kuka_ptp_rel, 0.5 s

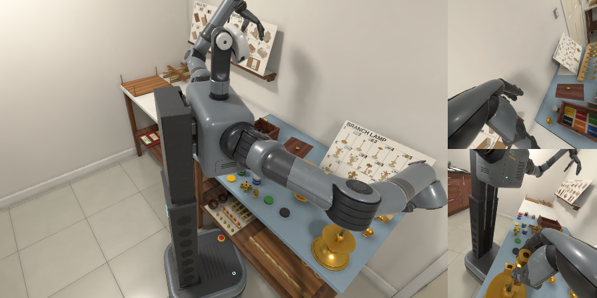R joints 64 90 -71 92 141 -94 -82, 429 -371 269, -34 -1 -94, -19 98 6, 15, tips 20 29 124, 25 60 125, 6 61 123, -14 43 56. L joints 2 88 53 95 96 -107 -4, 399 549 586, 1 0 -100, -98 20 -1, 96, tips 17 13 122, 29 -106 123, 6 -107 125, -18 -107 121. Torso joints 728. Base. Camera -199 -719 966, 28 72 -63, 95 -32 5

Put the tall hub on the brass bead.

R: PTP_REL {A1 -4.61, A2 -5.64, A3 -3.76, A4 -3.86, A5 -3.22, A6 6.15, A7 -5.37}
R: GRIP(0.5)
L: PTP_REL {A1 0.02, A2 0.00, A3 0.08, A4 -0.03, A5 0.00, A6 -0.08, A7 -0.01}
